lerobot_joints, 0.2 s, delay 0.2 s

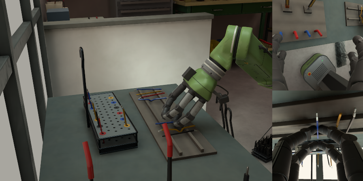R joints 10 -7 15 118 17 -108 -33, 511 -354 34, 51 -40 -76, 62 78 0, 0, tips 18 -7 146, 18 8 146, -18 6 146, -18 -7 146. L joints -2 33 12 86 153 155 -166, 601 38 140, 11 -58 -81, -59 -69 41, 126, tips 18 74 147, 18 -74 147, -18 -74 147, -18 74 147. Torso joints 659. Base. Camera 1067 92 394, -65 -67 -37, -71 70 -3
{"right_j1.pos": 10.5, "right_j2.pos": -7.2, "right_j3.pos": 15.4, "right_j4.pos": 117.7, "right_j5.pos": 17.2, "right_j6.pos": -108.3, "right_j7.pos": -32.7, "right_grip.pos": 0, "right_thumb_x.pos": 18.3, "right_thumb_y.pos": -7.3, "right_thumb_z.pos": 146.3, "right_index_x.pos": 18.4, "right_index_y.pos": 8.0, "right_index_z.pos": 146.4, "right_middle_x.pos": -18.4, "right_middle_y.pos": 6.2, "right_middle_z.pos": 146.2, "right_ring_x.pos": -18.4, "right_ring_y.pos": -6.7, "right_ring_z.pos": 146.2, "left_j1.pos": -1.7, "left_j2.pos": 33.2, "left_j3.pos": 11.9, "left_j4.pos": 85.9, "left_j5.pos": 153.2, "left_j6.pos": 155.3, "left_j7.pos": -166.5, "left_grip.pos": 100, "left_thumb_x.pos": 18.4, "left_thumb_y.pos": 74.0, "left_thumb_z.pos": 146.6, "left_index_x.pos": 18.4, "left_index_y.pos": -74.1, "left_index_z.pos": 146.5, "left_middle_x.pos": -18.4, "left_middle_y.pos": -74.1, "left_middle_z.pos": 146.5, "left_ring_x.pos": -18.4, "left_ring_y.pos": 74.1, "left_ring_z.pos": 146.5, "t1.pos": 659.3, "forward.pos": 0.0, "left.pos": 0.0, "turn_left.pos": 0.0}

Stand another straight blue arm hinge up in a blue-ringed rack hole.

{"right_j1.pos": 11.0, "right_j2.pos": -7.0, "right_j3.pos": 16.6, "right_j4.pos": 118.0, "right_j5.pos": 18.9, "right_j6.pos": -110.2, "right_j7.pos": -30.3, "right_grip.pos": 0, "right_thumb_x.pos": 18.3, "right_thumb_y.pos": -3.5, "right_thumb_z.pos": 145.2, "right_index_x.pos": 18.4, "right_index_y.pos": 2.4, "right_index_z.pos": 144.4, "right_middle_x.pos": -18.4, "right_middle_y.pos": 1.9, "right_middle_z.pos": 144.8, "right_ring_x.pos": -18.4, "right_ring_y.pos": -2.0, "right_ring_z.pos": 144.7, "left_j1.pos": -1.7, "left_j2.pos": 33.2, "left_j3.pos": 11.9, "left_j4.pos": 85.9, "left_j5.pos": 153.2, "left_j6.pos": 155.3, "left_j7.pos": -166.5, "left_grip.pos": 100, "left_thumb_x.pos": 18.4, "left_thumb_y.pos": 74.0, "left_thumb_z.pos": 146.6, "left_index_x.pos": 18.4, "left_index_y.pos": -74.1, "left_index_z.pos": 146.5, "left_middle_x.pos": -18.4, "left_middle_y.pos": -74.1, "left_middle_z.pos": 146.5, "left_ring_x.pos": -18.4, "left_ring_y.pos": 74.1, "left_ring_z.pos": 146.5, "t1.pos": 659.4, "forward.pos": 0.0, "left.pos": 0.0, "turn_left.pos": 0.0}
